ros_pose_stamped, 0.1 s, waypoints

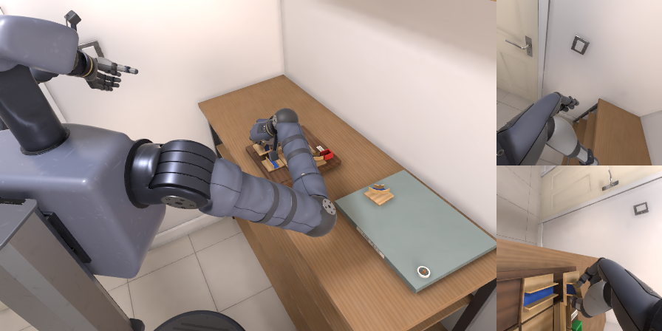R 575 -263 76, 53 -9 -84, 18 98 0, 9, tips 15 31 124, 15 64 125, 7 45 63, -10 42 56, -22 42 51. L 491 113 396, 61 -55 -57, -44 -83 33, 96, tips 15 12 123, 21 -106 124, 4 -106 125, -13 -107 122, -28 -104 102. Camera -323 -467 795, 72 23 -66, 19 -97 -13
right_pose: {position: {x: 0.5755, y: -0.2633, z: 0.0755}, orientation: {x: 0.085, y: 0.957, z: -0.023, w: 0.278}}
right_gripper: {position: 0.0088}
right_thumb: {thumb_x: 0.0148, thumb_y: 0.0308, thumb_z: 0.1243}
right_index: {index_x: 0.0154, index_y: 0.0638, index_z: 0.1254}
right_middle: {middle_x: 0.0067, middle_y: 0.0454, middle_z: 0.0626}
right_ring: {ring_x: -0.0101, ring_y: 0.0423, ring_z: 0.0561}
right_little: {little_x: -0.0218, little_y: 0.0415, little_z: 0.0508}
left_pose: {position: {x: 0.4905, y: 0.1130, z: 0.3961}, orientation: {x: 0.874, y: -0.139, z: 0.392, w: 0.253}}
left_gripper: {position: 0.0960}
left_thumb: {thumb_x: 0.0150, thumb_y: 0.0120, thumb_z: 0.1231}
left_index: {index_x: 0.0211, index_y: -0.1056, index_z: 0.1242}
left_middle: {middle_x: 0.0040, middle_y: -0.1062, middle_z: 0.1253}
left_ring: {ring_x: -0.0126, ring_y: -0.1069, ring_z: 0.1215}
left_little: {little_x: -0.0282, little_y: -0.1044, little_z: 0.1022}

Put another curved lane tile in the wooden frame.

right_pose: {position: {x: 0.5763, y: -0.2627, z: 0.0717}, orientation: {x: 0.086, y: 0.956, z: -0.022, w: 0.279}}
right_gripper: {position: 0.0000}
right_thumb: {thumb_x: 0.0160, thumb_y: 0.0442, thumb_z: 0.1204}
right_index: {index_x: 0.0173, index_y: 0.0505, index_z: 0.1213}
right_middle: {middle_x: 0.0067, middle_y: 0.0442, middle_z: 0.0635}
right_ring: {ring_x: -0.0102, ring_y: 0.0425, ring_z: 0.0559}
right_little: {little_x: -0.0214, little_y: 0.0415, little_z: 0.0508}
left_pose: {position: {x: 0.4896, y: 0.1126, z: 0.3966}, orientation: {x: 0.874, y: -0.137, z: 0.392, w: 0.252}}
